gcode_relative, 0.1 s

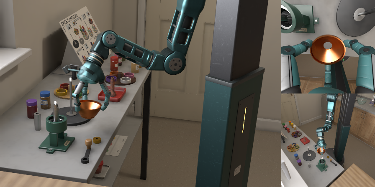R 268 349 114, 3 7 -100, 3 -100 -6, 90, tips 0 -54 152, 46 27 152, -45 26 152. Base. Camera -842 1385 774, 60 -71 -38, -76 -65 4

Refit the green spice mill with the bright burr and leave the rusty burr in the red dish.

G91 G1 X0.7 Y5.5 Z17.1 A1.8 B-1.6 C3.1 S74.5
M100 (middle) 0.6 1.1 -0.1
